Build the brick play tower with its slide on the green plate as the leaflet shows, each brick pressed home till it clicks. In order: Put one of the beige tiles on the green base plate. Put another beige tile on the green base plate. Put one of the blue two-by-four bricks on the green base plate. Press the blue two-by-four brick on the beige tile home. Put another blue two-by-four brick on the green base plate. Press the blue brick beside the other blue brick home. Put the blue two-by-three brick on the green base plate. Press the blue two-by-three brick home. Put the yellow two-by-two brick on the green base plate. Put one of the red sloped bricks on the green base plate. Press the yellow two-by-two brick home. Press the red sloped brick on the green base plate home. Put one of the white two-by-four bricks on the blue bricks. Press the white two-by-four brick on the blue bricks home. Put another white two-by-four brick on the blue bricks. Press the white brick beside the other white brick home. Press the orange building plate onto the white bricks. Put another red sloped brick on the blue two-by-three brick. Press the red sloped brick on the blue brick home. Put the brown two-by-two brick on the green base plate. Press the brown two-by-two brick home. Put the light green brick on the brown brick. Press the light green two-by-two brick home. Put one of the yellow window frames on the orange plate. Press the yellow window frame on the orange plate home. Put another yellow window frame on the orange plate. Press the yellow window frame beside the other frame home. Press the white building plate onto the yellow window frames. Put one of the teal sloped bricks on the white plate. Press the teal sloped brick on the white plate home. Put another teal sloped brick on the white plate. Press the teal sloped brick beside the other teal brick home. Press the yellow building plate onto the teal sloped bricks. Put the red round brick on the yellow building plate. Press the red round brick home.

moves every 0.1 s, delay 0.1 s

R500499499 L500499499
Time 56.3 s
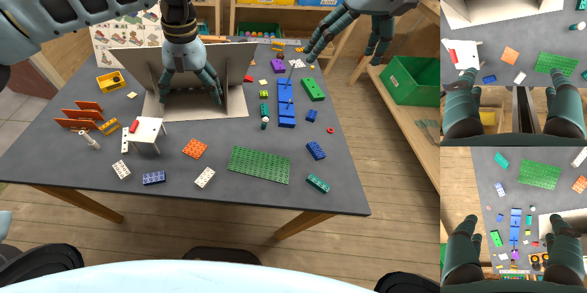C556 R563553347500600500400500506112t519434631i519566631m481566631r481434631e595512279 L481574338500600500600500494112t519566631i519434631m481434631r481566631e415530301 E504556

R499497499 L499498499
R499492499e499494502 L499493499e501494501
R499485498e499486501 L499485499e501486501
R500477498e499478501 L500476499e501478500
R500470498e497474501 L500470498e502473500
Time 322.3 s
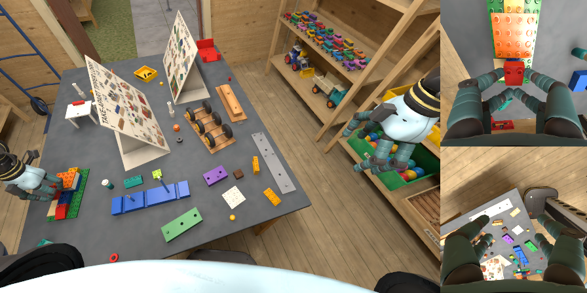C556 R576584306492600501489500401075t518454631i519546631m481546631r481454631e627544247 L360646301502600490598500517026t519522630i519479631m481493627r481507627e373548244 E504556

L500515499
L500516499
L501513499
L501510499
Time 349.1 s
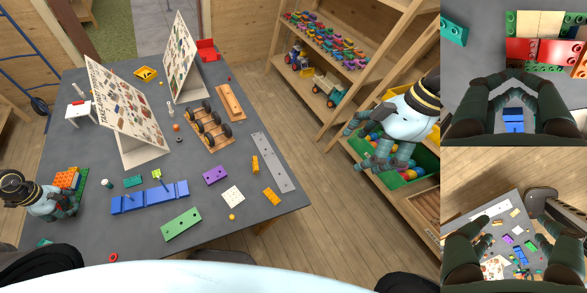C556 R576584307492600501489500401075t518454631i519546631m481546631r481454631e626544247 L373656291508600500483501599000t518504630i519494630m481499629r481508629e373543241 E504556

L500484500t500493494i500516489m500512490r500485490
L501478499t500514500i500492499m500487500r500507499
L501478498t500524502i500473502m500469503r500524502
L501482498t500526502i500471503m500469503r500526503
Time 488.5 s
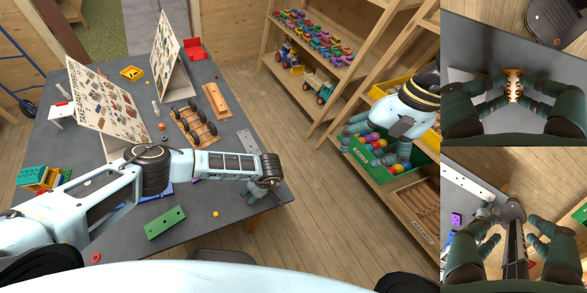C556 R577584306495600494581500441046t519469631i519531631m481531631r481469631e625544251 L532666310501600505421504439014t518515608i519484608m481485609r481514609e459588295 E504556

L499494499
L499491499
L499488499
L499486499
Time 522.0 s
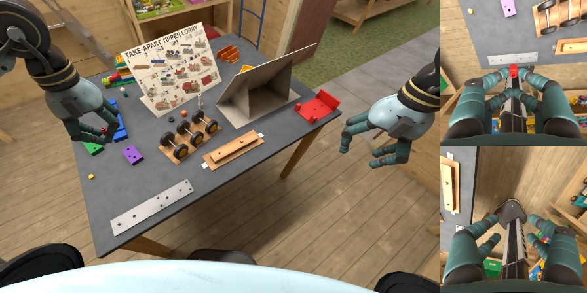C556 R577585307495600494581500441046t519469631i519531631m481531631r481469631e625544250 L432583314504600493588500547010t519513631i519487631m481494628r481505628e378552268 E504556

B446551472
B447551473
B447550473
B448549473
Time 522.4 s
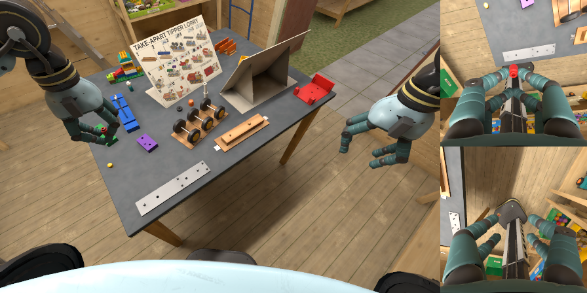C556 R577585307495600494581500441046t519469631i519531631m481531631r481469631e625544251 L432583315504600493588500547010t519513631i519487631m481494628r481505628e378552268 E504556

B449547473
B451546475
B454544476
B456541477
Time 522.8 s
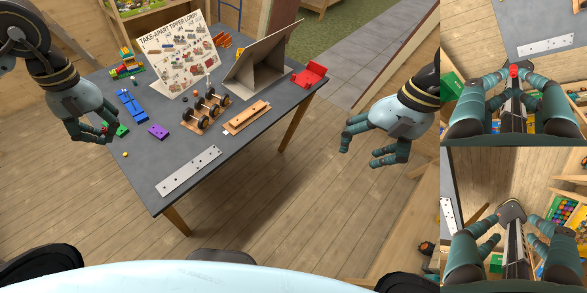C556 R577585307495600494581500441046t519469631i519531631m481531631r481469631e626544251 L432583315504600493588500547010t519513631i519487631m481494628r481505628e378552268 E504556

B459539478
B461536480
B465533482
B468529484
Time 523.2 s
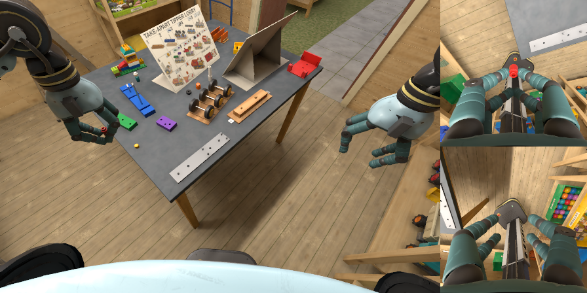C556 R577585307495600494581500441046t519469631i519531631m481531631r481469631e626544251 L432583315504600493588500547010t519513631i519487631m481494628r481505628e378552268 E504556

B472526486
B476522488
B480518490
B484515492
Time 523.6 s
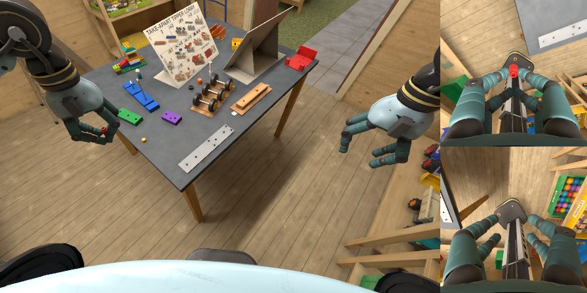C556 R577585307495600494581500441046t519469631i519531631m481531631r481469631e626544251 L432583315504600493588500547010t519513631i519487631m481494628r481505628e378552268 E504556

B488511494
B493507496
hold
hold
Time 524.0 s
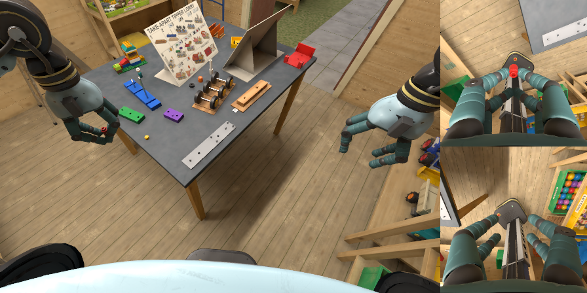C556 R577585307495600494581500441046t519469631i519531631m481531631r481469631e626544251 L432583315504600493588499547010t519513631i519487631m481494628r481505628e379552269 E504556

hold
B500502499
B500506496
B501511491
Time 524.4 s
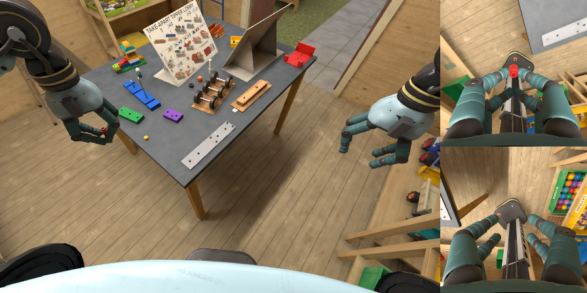C556 R577585306495600494581500441046t519469631i519531631m481531631r481469631e625544250 L432583314504600493588500547010t519513631i519487631m481494628r481505628e377552267 E504556

B502517486
B503523482
B503528478
B504533473
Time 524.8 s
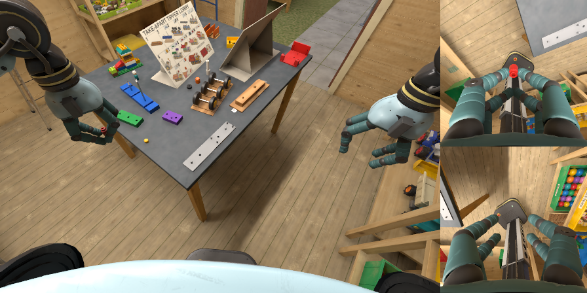C556 R577585307495600494581500441046t519469631i519531631m481531631r481469631e625544251 L432583315504600493588500547010t519513631i519487631m481494628r481505628e377552268 E504556

B505538469
B506543465
B507548462
B507552458
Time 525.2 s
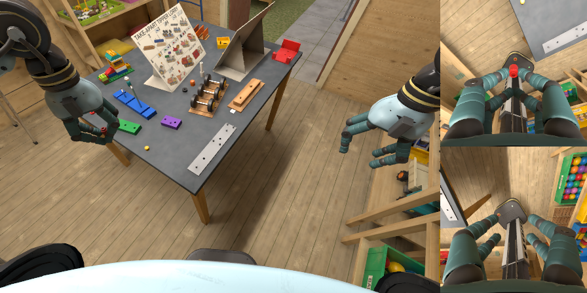C556 R577585307495600494581500441046t519469631i519531631m481531631r481469631e625544251 L432583315504600493588500547010t519513631i519487631m481494628r481505628e377552268 E504556

B508556455
B509559453
B509562450
B509564448
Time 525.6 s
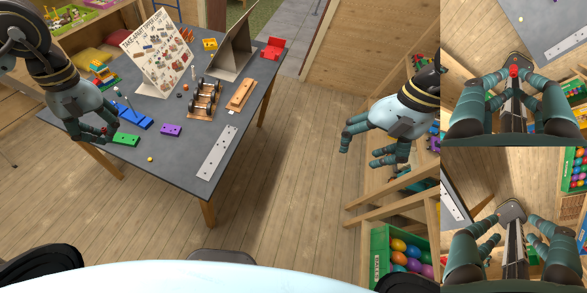C556 R577585307495600494581500441046t519469631i519531631m481531631r481469631e625544251 L432583315504600493588500547010t519513631i519487631m481494628r481505628e378552268 E504556

B510566446
B511568445
B511569444
B511570444
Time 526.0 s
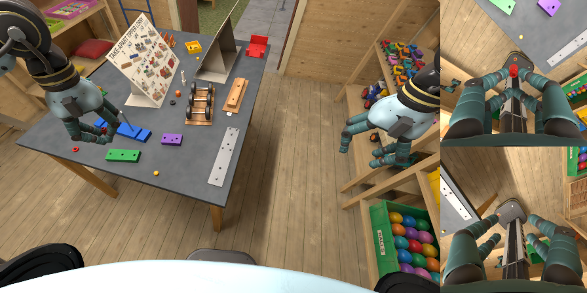C556 R577585307495600494581500441046t519469631i519531631m481531631r481469631e625544251 L432583315504600493588500547010t519513631i519487631m481494628r481505628e378552268 E504556

B511570444
B511569444
B511568444
B510567445
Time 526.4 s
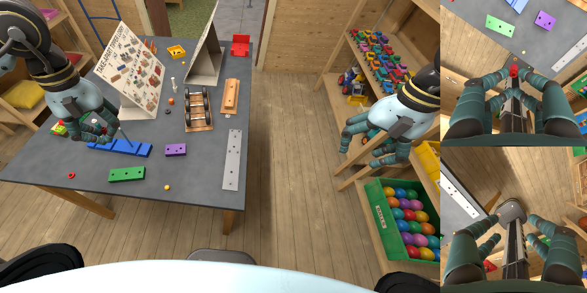C556 R577585307495600494581500441046t519469631i519531631m481531631r481469631e626544251 L432583315504600493588500547010t519513631i519487631m481494628r481505628e378552268 E504556

B510566447
B510564449
B509561451
B508557454
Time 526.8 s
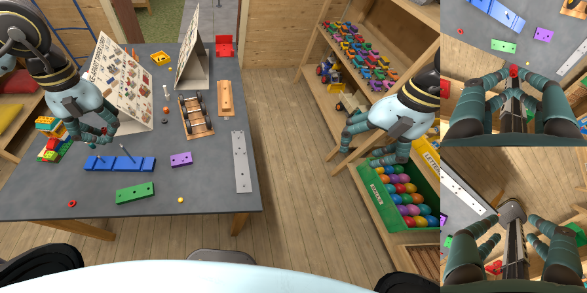C556 R577585307495600494581500441046t519469631i519531631m481531631r481469631e626544251 L432583315504600493588500547010t519513631i519487631m481494628r481505628e378552268 E504556

B508554457
B507550460
B506546463
B505541466
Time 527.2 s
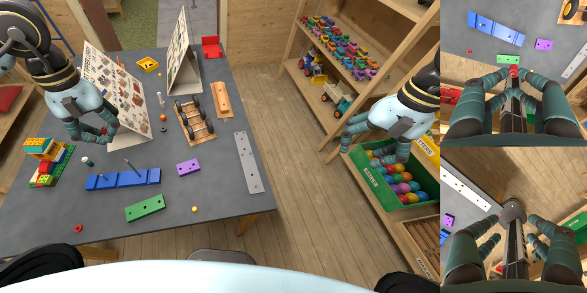C556 R577585307495600494581500441046t519469631i519531631m481531631r481469631e626544250 L432583315504600493588500547010t519513631i519487631m481494628r481505628e378552268 E504556

B505536470
B504531475
B503526479
B503521483
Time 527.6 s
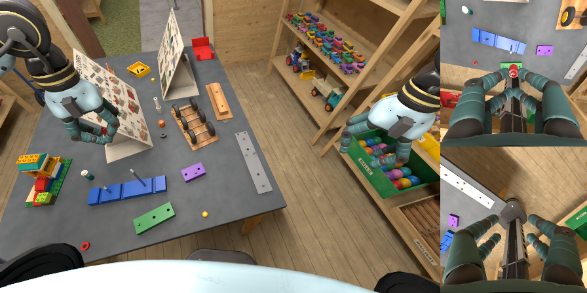C556 R577585307495600494581500441046t519469631i519531631m481531631r481469631e626544250 L432583314504600493588500547010t519513631i519487631m481494628r481505628e378552268 E504556

B502515488
B501509493
hold
hold
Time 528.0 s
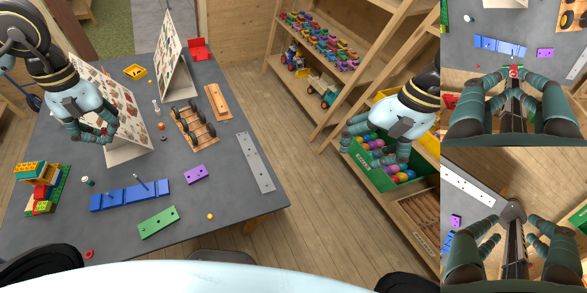C556 R577585306495600494581500441046t519469631i519531631m481531631r481469631e626544250 L433583314504600493588500547010t519513631i519487631m481494628r481505628e379552267 E504556

hold
hold
hold
hold
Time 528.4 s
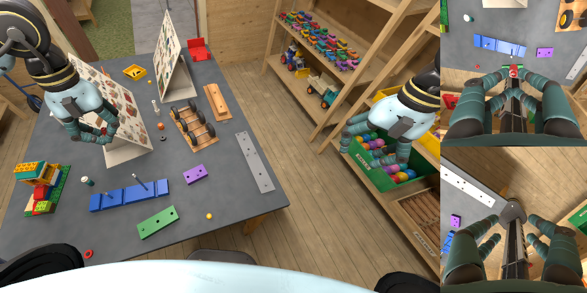C556 R577585307495600494581500441046t519469631i519531631m481531631r481469631e625544250 L432583314504600493588500547010t519513631i519487631m481494628r481505628e378552268 E504556

hold
hold
L498500499
L487505500500498500500
